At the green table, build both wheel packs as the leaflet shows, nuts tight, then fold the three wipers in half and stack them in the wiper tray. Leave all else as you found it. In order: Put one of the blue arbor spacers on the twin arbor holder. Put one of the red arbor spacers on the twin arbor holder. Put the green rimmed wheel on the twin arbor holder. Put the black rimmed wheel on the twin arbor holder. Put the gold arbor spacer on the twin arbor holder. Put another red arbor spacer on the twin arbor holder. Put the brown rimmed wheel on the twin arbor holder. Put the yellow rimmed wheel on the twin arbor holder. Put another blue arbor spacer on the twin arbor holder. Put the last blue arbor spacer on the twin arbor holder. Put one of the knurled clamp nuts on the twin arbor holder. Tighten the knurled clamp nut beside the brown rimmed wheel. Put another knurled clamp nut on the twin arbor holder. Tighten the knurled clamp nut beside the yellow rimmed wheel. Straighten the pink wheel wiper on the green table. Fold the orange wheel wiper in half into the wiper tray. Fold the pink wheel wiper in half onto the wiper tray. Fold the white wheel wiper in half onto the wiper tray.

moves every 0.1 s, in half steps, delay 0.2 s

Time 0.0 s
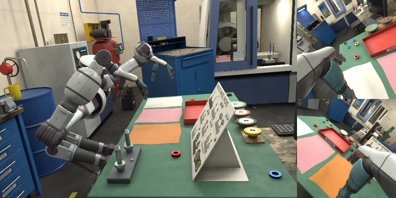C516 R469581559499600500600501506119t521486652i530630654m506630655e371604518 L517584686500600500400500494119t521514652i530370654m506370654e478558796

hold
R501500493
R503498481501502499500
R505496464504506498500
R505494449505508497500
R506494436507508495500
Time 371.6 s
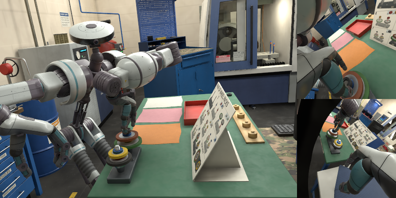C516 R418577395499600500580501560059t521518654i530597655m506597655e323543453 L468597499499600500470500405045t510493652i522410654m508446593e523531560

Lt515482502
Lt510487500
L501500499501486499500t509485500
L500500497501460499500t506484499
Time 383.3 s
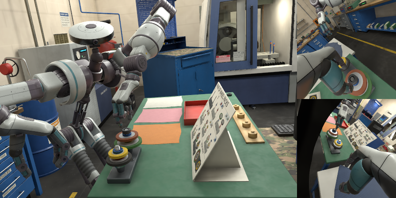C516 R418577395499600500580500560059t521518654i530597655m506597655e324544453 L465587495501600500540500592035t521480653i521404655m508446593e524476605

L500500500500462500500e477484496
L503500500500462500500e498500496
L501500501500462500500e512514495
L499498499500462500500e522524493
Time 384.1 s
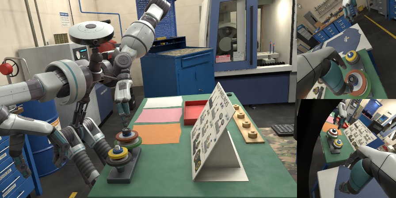C516 R418577395500600500580500560059t521518654i530597655m506597655e324544453 L465587495501600500487500599035t521480653i521404655m508446593e517470602

L499502501500462500500e513530474
L499500501500462500500e510530471
L500500500501464499500e508530470
L500502500501478499500
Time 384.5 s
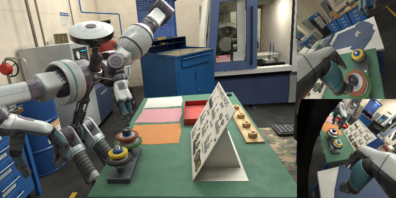C516 R418577395499600500580501560059t521518654i530597655m506597655e324543453 L465587495500600499460500592035t521480653i521404655m508446593e521476598

hold
hold
hold
Lt500502500i500498500
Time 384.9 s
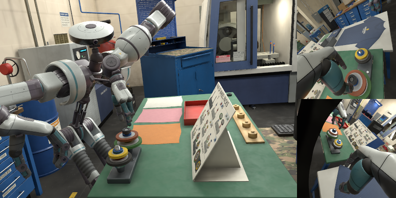C516 R418578395500600500580500560059t521518654i530597655m506597655e324544453 L465587495500600500448500585035t521480653i521404655m508446593e522480594

Lt500508502i501490502m499499514
Lt500520502i501479501m498488538
Lt501525500i504474499m498453555
Lt501524497i506480497m498429543
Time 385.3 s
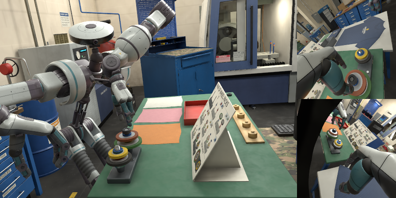C516 R418577395500600500580500560059t521518654i530597655m506597655e324544453 L465587495501600500448500586044t521486654i522396656m508446603e522480594

Li507488498m499440520
Lm500472502
Lm500490499
hold
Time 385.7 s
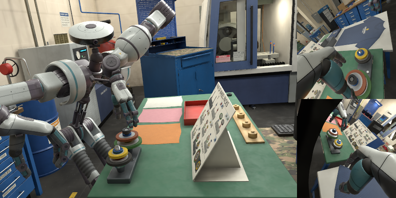C516 R418577395500600500580500560059t521518654i530597655m506597655e324544453 L465587495501600500448500586118t522513652i529372654m505375655e522480594

hold
hold
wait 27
L499502499t500497501i500504501m500504500e510514495
L499504499t500494501i500506501m500502500e517524493
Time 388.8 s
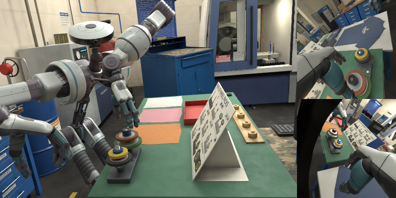C516 R418577395500600500580500560059t521518654i530597655m506597655e324544453 L465587495501600500448500586119t522514652i530370653m505370655e522480594

L499508499t500491501i500509501m500504500e521530492
L499510499500498500500t500492501i500508501m500506500e519532490
L499514499t500492500i500508500m500509500e518534489
L496514499t500491500i500509500m500510500e518534489
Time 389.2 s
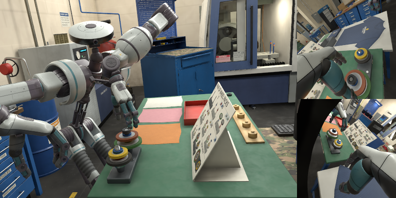C516 R418577395500600500580500560059t521518654i530597655m506597655e324543453 L464588495500600500448500585109t522506653i530379655m506374654e525484593

L496514499t500490500i500510500m500511500e518534489
L499516499t500490500i500510500m500511500e519534490
L500516500t500490500i500510500m500511500e518534492
L500512500t500490500i500511500m500511500e517532493
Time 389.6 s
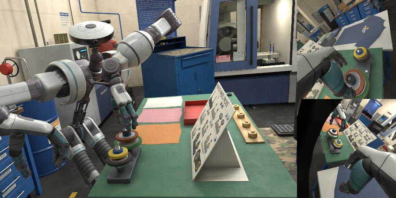C516 R418577395500600500580500560059t521518654i530597655m506597655e324544453 L464591495501600500447500585085t522494653i530391655m506387654e529491590

L500508500t500491500i500505500m500511500
L500506500t500498500i500505500m500505500
L500504500t500498500m500504500
Lt500501500i500501500m500501500
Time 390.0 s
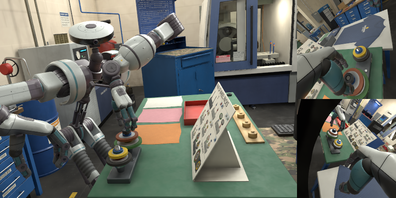C516 R418577395500600500580500560059t521518654i530597655m506597655e324543453 L464594495500600500448500585061t522483653i530401655m506401655e532497589

Lt500496500i500502500m500502500
L500500500t500499500i501500500
Lt500496500i500502500m500503500
L499504501i500503500m500501500
L499510501t500499500i500501500m500501500
L500512500t500499500i500501500m500501500
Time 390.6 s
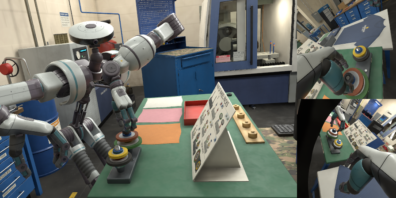C516 R418577395500600500580500560059t521518654i530597655m506597655e324543453 L464594495501600500448500585055t522480654i530405655m506405655e532497589

L500512500
L500512500
L500510500
L500510500
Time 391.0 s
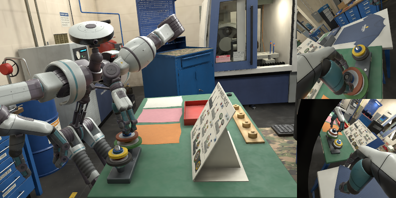C516 R418577395500600500580500560059t521518654i530597655m506597655e324543453 L464596495501600500448500585052t522479654i530406655m506406654e532499588

L500508500i500499500
L500506500
hold
hold
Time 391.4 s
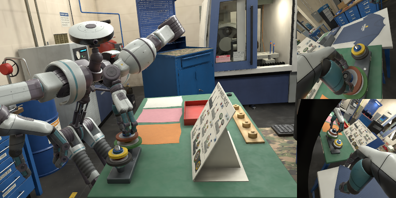C516 R418577395500600500580500560059t521518654i530597655m506597655e324543453 L464598495500600500448500585052t522479654i530406655m506406654e532500587

hold
Lt499496500i500504500m500503500
Lt499495500i500506500m500505500
Lt500495500m500505500
Lt500495500i500506500m500505500
Lt500495500i500506500m500505500
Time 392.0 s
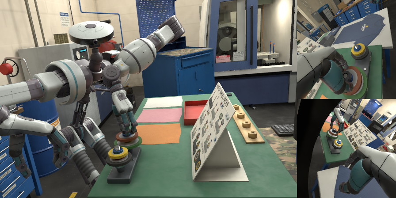C516 R418577395500600500580500560059t521518654i530597655m506597655e324543453 L464598495501600500448500585046t521476654i530409655m506409654e532500587

Lt500495500i500506500m500505500
Lt500495500i500506500m500505500
Lt500500499i500506500m500505500
Li500501500m500505500
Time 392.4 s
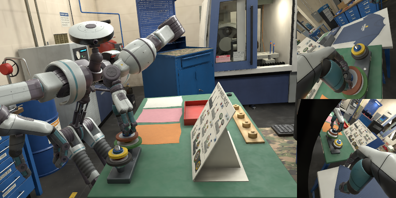C516 R418577395500600500580500560059t521518654i530597655m506597655e324543453 L464598495501600500448500585034t521471654i530416655m506415654e532500587

Lt501487497i500507498m500503499
Lt502473493i500515495m500506497
Lt503469491i499518494m500507496
Lt502473493i499515495m500507497
Li499516495
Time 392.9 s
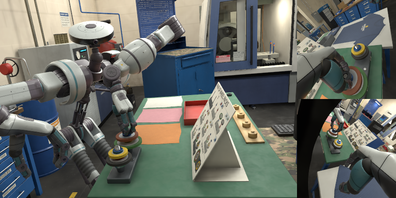C516 R418577395500600500580500560059t521518654i530597655m506597655e324543453 L464598495501600500448500585029t522469653i530420655m506419654e532500587

Lm501508497
Lt503470491i499518494m501509497
Lt503467489i499521493m501510496
Lt503465488i499522492m501511496
Li500522492
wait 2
L501500499500502500500
L501500499500506500500
L503500500500510500500
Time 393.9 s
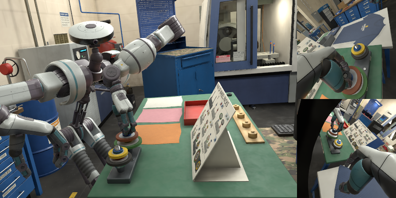C516 R418577396500600500580500560059t521518654i530597655m506597655e324543453 L464598495500600500448500585027t522467653i531421654m506418654e532500587

L501500499500510500500
L500500500500508500500
L500500500499508501500
L500500500499510501500
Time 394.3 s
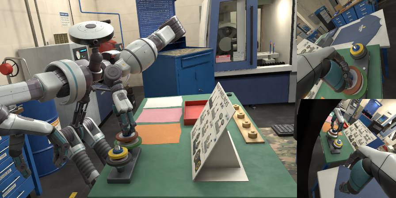C516 R418577396500600500580500560059t521518654i530597655m506597655e324543453 L464598495500600500452500588027t523467653i531421654m506419654e533501588

L500500500500510500500e503498508
L500500500500510500500e502496507
L499500499500510500500
L499500499500510500500
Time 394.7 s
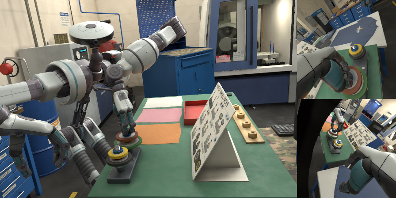C516 R418577396499600500580501560059t521518654i530597655m506597655e324544453 L464598495500600500457500590027t524467653i531420654m506419654e535502590

L500500500500510500500
L499500499500510500500t498466488
L499500499500510500500
L499500499500510500500
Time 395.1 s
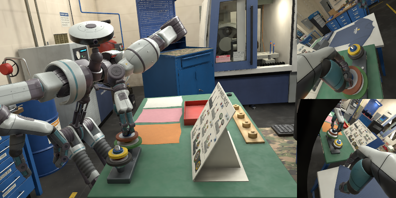C516 R418577396500600500580500560059t521518654i530597655m506597655e324543453 L464598495500600500463500593026t525467653i531420655m506420654e536502591

L499500499500510500500
hold
L499500499500506500500t495466488
L499500499500506500500
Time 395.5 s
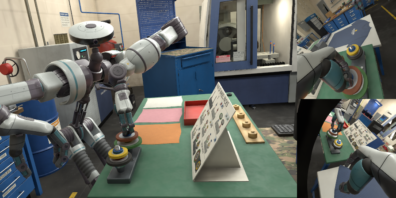C516 R418577396500600500580500560059t521518654i530597655m506597655e324543453 L464598495500600500468500595026t526467653i531420654m505420654e537502593

L499500499499506501500
L499500499499506501500
L499500499500506500500
Lt493466488
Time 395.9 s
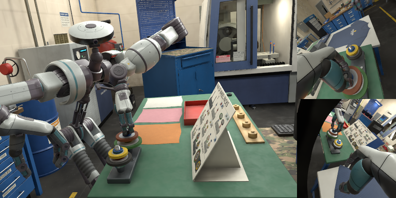C516 R418577396500600500580500560059t521518654i530597655m506597655e324543453 L464598495500600500470500595026t526467653i530420654m505420654e537503593

L497500500500506500500
hold
L499500499500506500500
L499500499500508500500t492467488
